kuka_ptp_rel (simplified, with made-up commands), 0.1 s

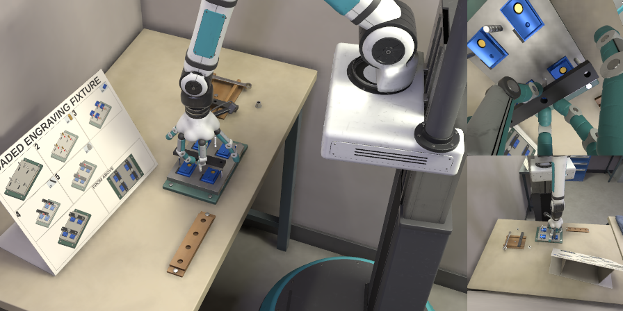R joints -4 44 122 1 14 -75, 472 30 83, 0 0 -100, 21 98 0, 21, tips 0 -18 147, 90 -29 145, 11 14 147, -11 15 146, -100 -33 140. Torso joints 874. Base. Camera 157 1304 1364, 12 -70 -70, -98 -18 1

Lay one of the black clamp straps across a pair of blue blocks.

PTP_REL {A1 0.13, A2 0.36, A3 -0.10, A4 0.04, A5 -0.26, A6 -0.17}
GRIP(6.2)
